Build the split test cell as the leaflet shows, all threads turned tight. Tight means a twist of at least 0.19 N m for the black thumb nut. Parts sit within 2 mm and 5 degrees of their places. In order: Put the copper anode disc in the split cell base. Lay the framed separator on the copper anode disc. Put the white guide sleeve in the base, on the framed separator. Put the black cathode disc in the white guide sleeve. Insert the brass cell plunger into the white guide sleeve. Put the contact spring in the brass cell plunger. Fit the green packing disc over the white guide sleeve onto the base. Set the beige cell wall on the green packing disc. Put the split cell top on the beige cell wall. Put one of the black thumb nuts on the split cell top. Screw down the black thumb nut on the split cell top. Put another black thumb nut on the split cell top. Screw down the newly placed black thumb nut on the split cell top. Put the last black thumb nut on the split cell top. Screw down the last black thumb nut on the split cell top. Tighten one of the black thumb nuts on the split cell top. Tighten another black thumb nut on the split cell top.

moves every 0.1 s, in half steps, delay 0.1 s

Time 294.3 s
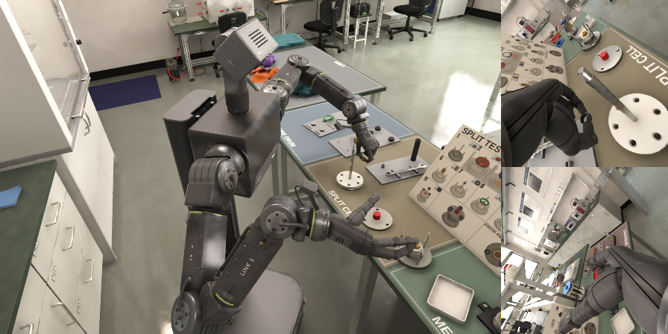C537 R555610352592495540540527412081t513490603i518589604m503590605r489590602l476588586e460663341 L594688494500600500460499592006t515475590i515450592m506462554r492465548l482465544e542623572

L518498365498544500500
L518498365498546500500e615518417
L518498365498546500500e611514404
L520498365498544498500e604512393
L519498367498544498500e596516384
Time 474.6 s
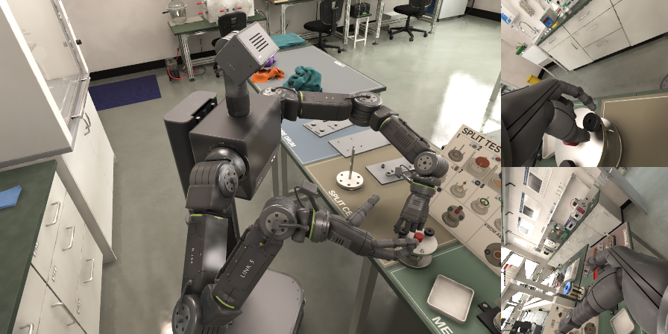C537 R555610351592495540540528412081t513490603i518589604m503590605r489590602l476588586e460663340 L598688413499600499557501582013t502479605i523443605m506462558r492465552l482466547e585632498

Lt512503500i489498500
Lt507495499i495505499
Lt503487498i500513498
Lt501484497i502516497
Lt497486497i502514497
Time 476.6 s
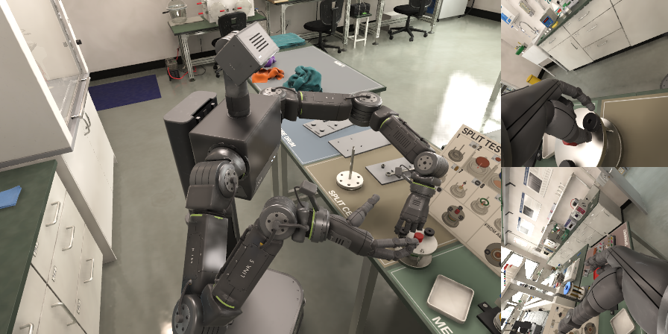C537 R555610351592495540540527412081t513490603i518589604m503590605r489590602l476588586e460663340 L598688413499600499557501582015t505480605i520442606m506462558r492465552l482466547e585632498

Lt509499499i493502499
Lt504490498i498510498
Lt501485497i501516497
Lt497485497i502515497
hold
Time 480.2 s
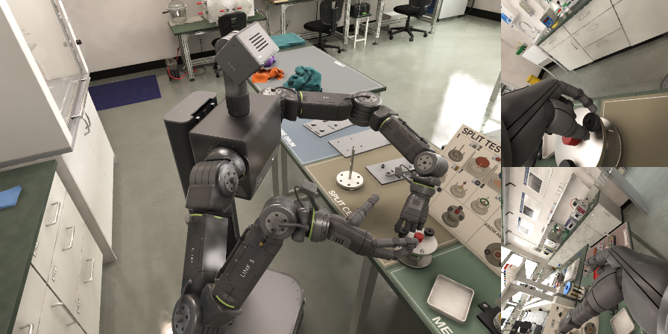C537 R555610351592495540540527412081t513490603i518589604m503590605r489590602l476588586e460663340 L598688413499600499557501582007t497475605i527448605m506462558r492465552l482466547e585632498

Lt510507500i492492500
Lt515507500i487493500
Lt513504499i488497500
Lt508497498i494504499
Lt503489498i499512498
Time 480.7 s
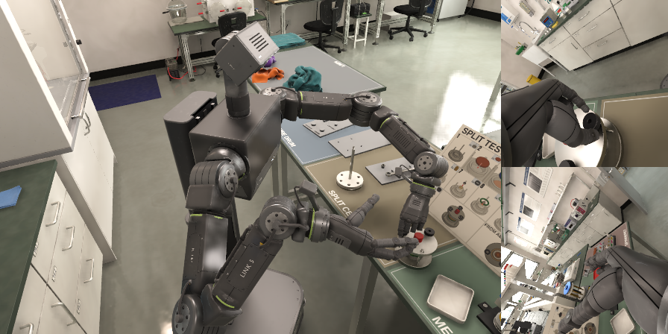C537 R555610351592495540540527412081t513490603i518589604m503590605r489590602l476588586e460663340 L598688413499600499557501582017t512481605i513440605m506462558r492465552l482466547e585632498

Lt501485497i502516497
Lt498485497i502514497
Lt498486497i502514496
Lt497485496
Li503514495
Lt497484496i504515495
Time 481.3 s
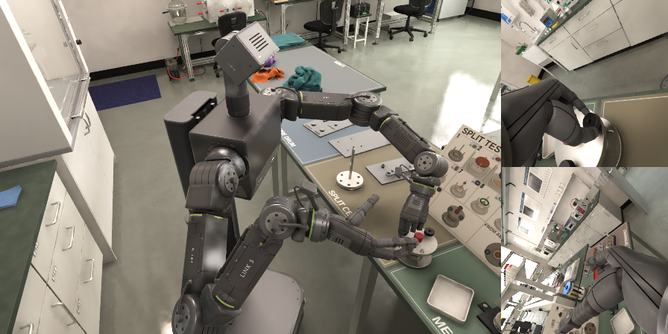C537 R555610351592495540540527412081t513490603i518589604m503590605r489590602l476588586e460663340 L598688413499600499557501582012t511478605i514445605m506462558r492465552l482466547e585632498

Lt498483496i504515495
Lt499482497i502515495
Lt500482497i500515495
Lt502482497i498515495
Lt496496500i503502500
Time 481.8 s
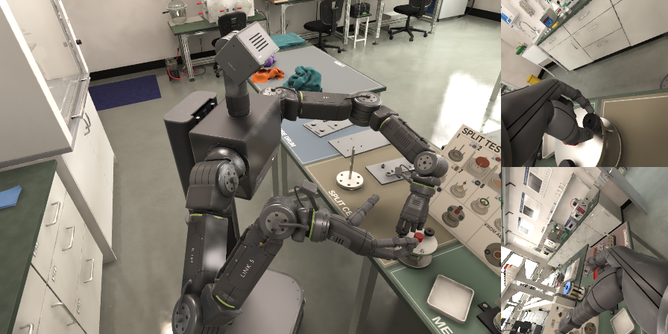C537 R555610352592495540540527412081t513490603i518589604m503590605r489590602l476588586e460663340 L598688413499600499557501582007t502475605i522449605m506462558r492465552l482466547e585632498

Lt496499500i505499500
Lt496501500i505498500
Lt500503500i501496500
Lt506507500i494493500
Lt513507500i487493500
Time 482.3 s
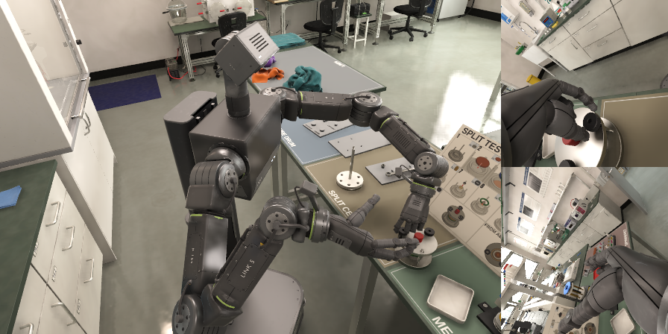C537 R555610351592495540540528412081t513490603i518589604m503590605r489590602l476588586e460663340 L598688413499600499557501582009t498476605i527446605m506462558r492465552l482466547e585632498

Lt514506499i486495500
Lt510500499i491501500
Lt505492499i498509499
Lt502486497i502515497
Lt501484497i502515497
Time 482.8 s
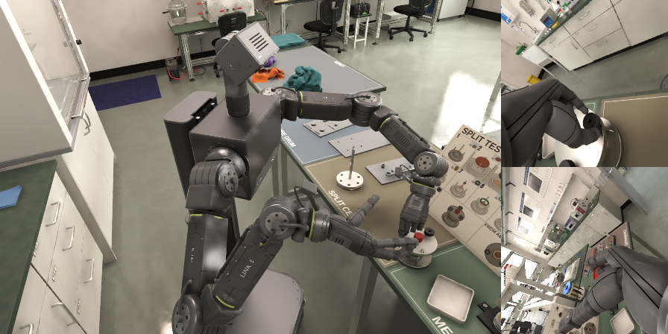C537 R555610351592495540540527412081t513490603i518589604m503590605r489590602l476588586e460663340 L598688413499600499557501582014t514480604i513443605m506462558r492465552l482466547e585632498

Lt497486497i502514496
hold
Lt497485496i503514495
Lt497484496i503514495
Lt498483496i504515495
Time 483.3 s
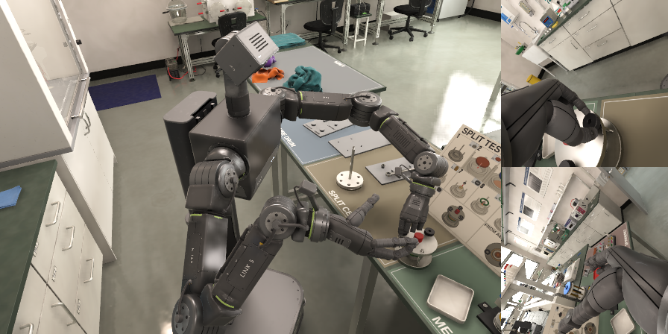C537 R555610351592495540540527412081t513490603i518589604m503590605r489590602l476588586e460663340 L598688413499600499557501582011t509478604i516446605m506462558r492465552l482466547e585632498

Lt498482497
Lt500482497i502515495
Lt502482497i499515495
Li497515495
Lt496499500i503500500
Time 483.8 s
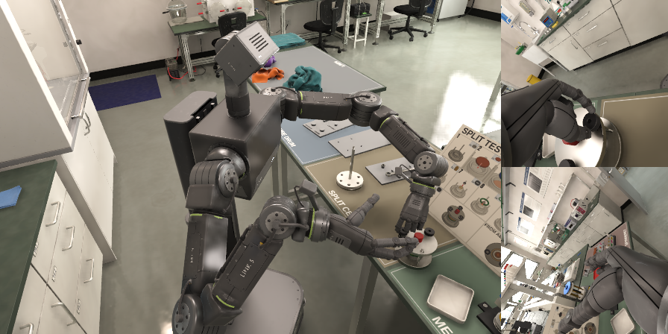C537 R555610352592495540540527412081t513490603i518589604m503590605r489590602l476588586e460663340 L598687413500600499557501582004t501473604i524450605m506462558r492465552l482466547e585632498

Lt495502500i504497500
Lt497503500i503496500
Lt504506500i497494500
Lt511508500i490493500
Lt515507500i486494500
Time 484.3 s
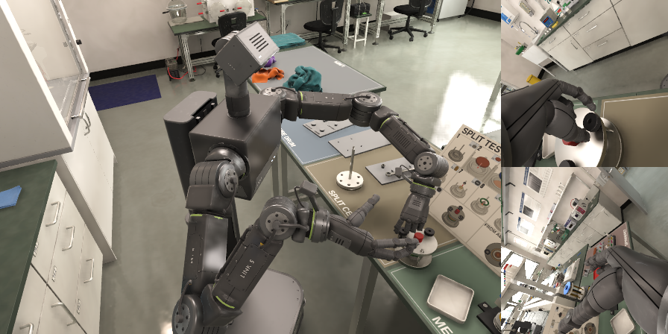C537 R555610351592495540540528412081t513490603i518589604m503590605r489590602l476588586e460663340 L598688413499600499557501582013t502478605i523444605m506462558r492465552l482466547e585632498

Lt512503499i489498500
Lt507495499i495505500
Lt503488498i500512498
Lt501484497i502516497
Lt497486497i502514496
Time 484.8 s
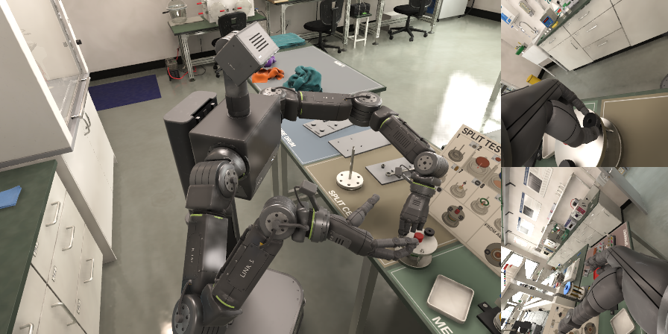C537 R555610351592495540540527412081t513490603i518589604m503590605r489590602l476588586e460663340 L598688413499600499557501582012t514478604i513445605m506462558r492465552l482466547e585632498

Lt497486497
Lt497486496i503514495
Lt497485496i504514495
Lt497484496i504514495
Lt498483497i503515496
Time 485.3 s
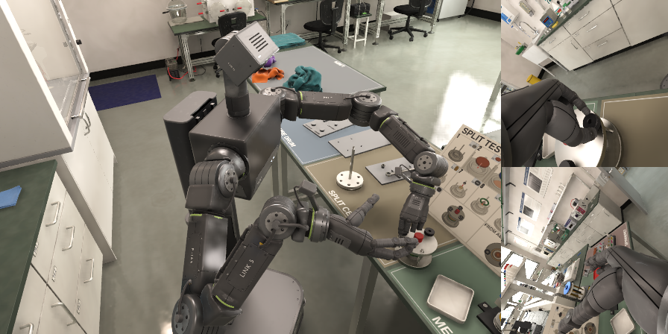C537 R555610351592495540540527412081t513490603i518589604m503590605r489590602l476588586e460663340 L598687413499600499557501582011t508477604i517446605m506462558r492465552l482466547e585632498

Lt499482497i502515496
Li501515496
Lt503483497i499515495
Lt497498500i503501500
Lt496502500i505498500
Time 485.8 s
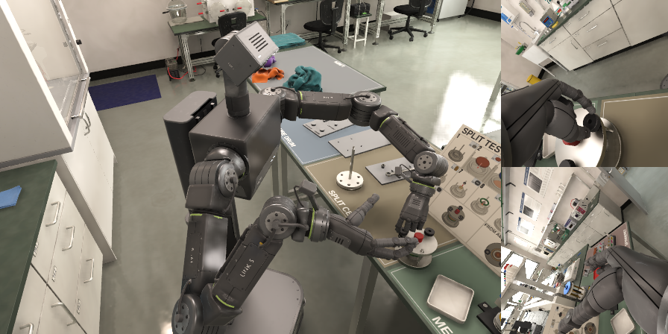C537 R555610352592495540540527412081t513490603i518589604m503590605r489590602l476588586e460663340 L598687413500600499557501582004t500473604i524451605m506462558r492465552l482466547e585631498

Lt496503500i504497500
Lt501505500i500495500
Lt508507500i492493500
Lt514507500i486493500
Lt514505500i487495500
